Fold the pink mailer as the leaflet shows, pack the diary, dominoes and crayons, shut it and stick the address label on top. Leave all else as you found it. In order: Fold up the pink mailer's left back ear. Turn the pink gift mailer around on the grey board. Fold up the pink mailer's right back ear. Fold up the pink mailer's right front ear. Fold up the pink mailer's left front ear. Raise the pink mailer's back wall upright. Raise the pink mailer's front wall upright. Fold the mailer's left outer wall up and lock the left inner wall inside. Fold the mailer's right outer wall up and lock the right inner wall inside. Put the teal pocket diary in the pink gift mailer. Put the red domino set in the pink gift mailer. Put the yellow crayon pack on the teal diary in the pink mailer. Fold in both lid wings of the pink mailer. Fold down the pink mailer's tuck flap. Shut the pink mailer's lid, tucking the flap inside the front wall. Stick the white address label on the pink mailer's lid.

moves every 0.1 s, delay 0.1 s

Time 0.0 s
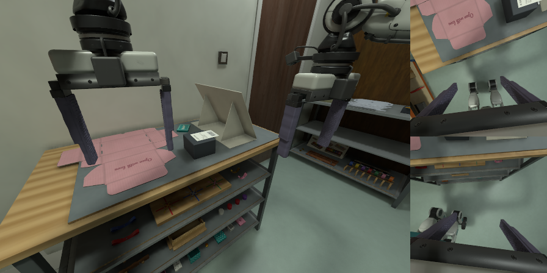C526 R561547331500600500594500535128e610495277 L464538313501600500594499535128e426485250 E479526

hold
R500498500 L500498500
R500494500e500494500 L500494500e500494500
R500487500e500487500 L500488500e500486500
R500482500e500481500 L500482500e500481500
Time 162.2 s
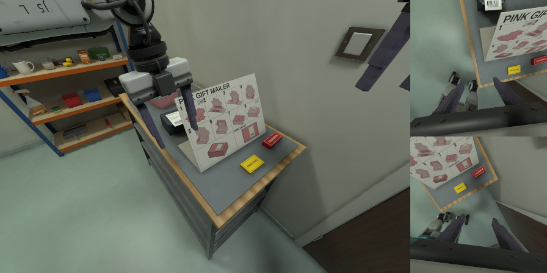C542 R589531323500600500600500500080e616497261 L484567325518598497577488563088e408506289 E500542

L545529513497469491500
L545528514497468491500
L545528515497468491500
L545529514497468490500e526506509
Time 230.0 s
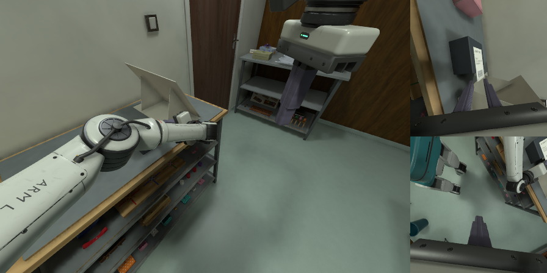C542 R542549318500600500482500598000e601491273 L451606388426536557471407522030e455548300 E500542

L485502512
L489500510
L492500507
hold
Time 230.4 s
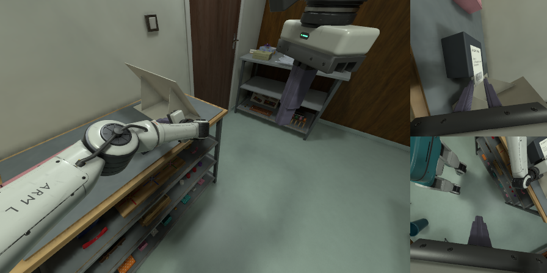C542 R542549318500600500482500598000e601491273 L444607393426536557471407522030e454550300 E500542

hold
hold
hold
L500500500500500500470
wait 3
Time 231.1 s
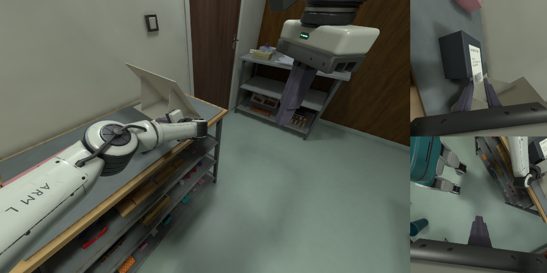C542 R542549318500600500482500598000e601491273 L443607393426536557471407522030e454550300 E500542

hold
hold
hold
hold
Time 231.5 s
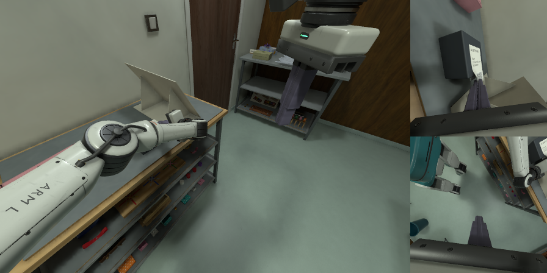C542 R542549318500600500482500598000e601491273 L443607393426536557471407522001e454550300 E500542

hold
hold
L499496500
L499492499
L497485498501500500500
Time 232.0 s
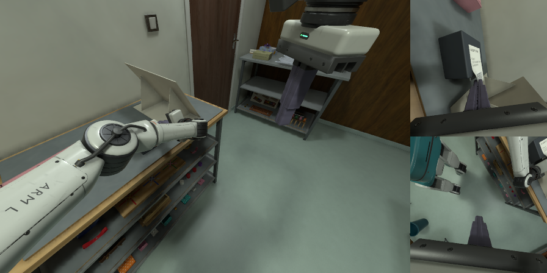C542 R542549318500600500482500598000e601491273 L443607393426536557472407522001e453550300 E500542

L496480496
L495474496
L495470495
L496463496
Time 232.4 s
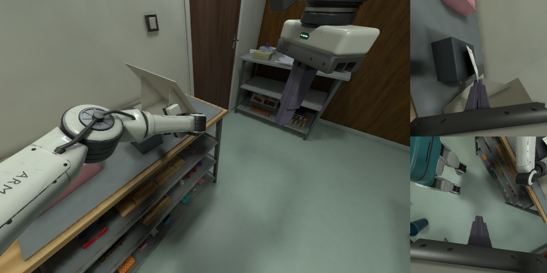C542 R542549318500600500482500598000e601491273 L442598392426536558472407521000e447542302 E500542

L498459497500502500500
L502462497500509500500
L507469496501518500500
L508472494502522500500
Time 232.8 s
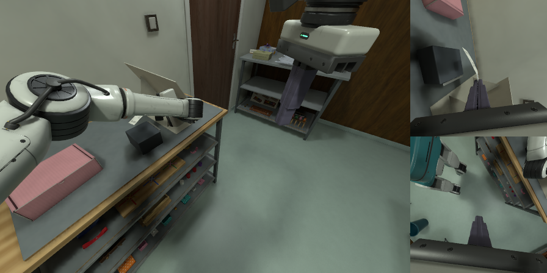C542 R542549318500600500482500598000e601491273 L441582390430536562473407523000e438527302 E500542

L510468492502527500500
L515460491502533500500
L519457487502537499500
L522459483502539499500
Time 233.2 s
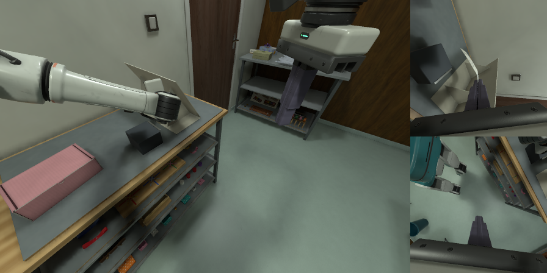C542 R542549318500600500482500598000e601491273 L446567387461533586483406529000e415511294 E500542

L528466479502540499500e430505456
L534474474502540499500e435528459
L538482469503540499500e448538464
L542490464504540499500e464535471
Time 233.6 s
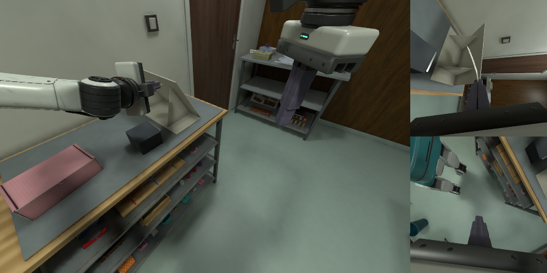C542 R542549318500600500482500598000e601491273 L458552378516530594499405531000e386511276 E500542

L544495461504539499500e478522479
L545497460503539499500e493496488
L545496459503539499500
L543494459504539498500
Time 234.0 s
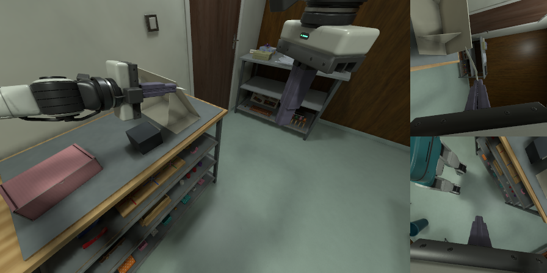C542 R542549318500600500482500598000e601491273 L477548362565526571514403522000e376518266 E500542

L538496460503537499500
L532499462502533500500e525482520
L526499468501527500500
L519499476501520500500
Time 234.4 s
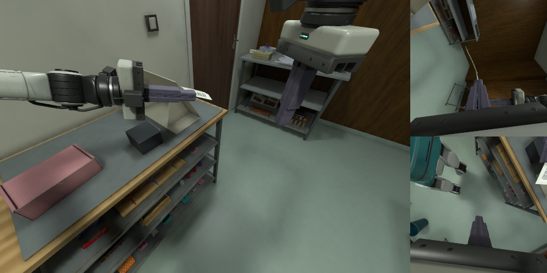C542 R542549318500600500482500598000e601491273 L493546344593522528520402507000e385505271 E500542

L512499485501513500500
hold
L501500499500501499500
hold
